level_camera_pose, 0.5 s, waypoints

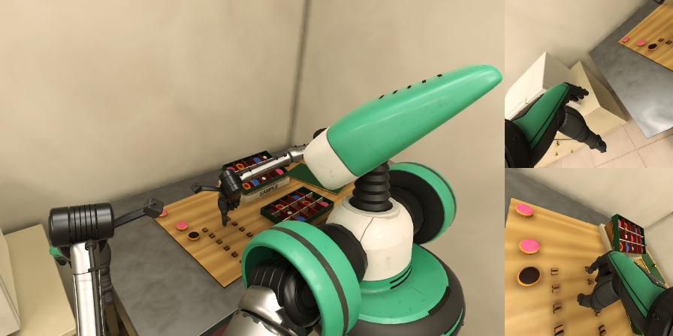R -62 615 829, 1 100 0, -12 0 99, 31, tips 15 16 125, 15 79 125, 7 44 74, -10 40 66, -21 39 60. L -261 443 394, 0 100 0, 65 0 -76, 96, tips 15 12 123, 21 -106 124, 4 -106 125, -13 -107 122, -28 -104 102. Base. Camera 689, 3 45 89, 100 -6 0
R485654457501600500488500599031t500500500i500500500m500500500r500500500l500500500 L435611349500600500565500424096t500500500i500500500m500500500r500500500l500500500 B500500500

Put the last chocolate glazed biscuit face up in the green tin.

R460659448500600500476500597031l500500499
